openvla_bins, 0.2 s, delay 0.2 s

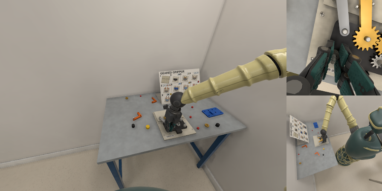R 171 214 641, -7 83 55, 97 -7 23, 13. Base. Camera 577, 0 -82 -57

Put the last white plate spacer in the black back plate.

128 128 128 128 128 128 83 128 128 128
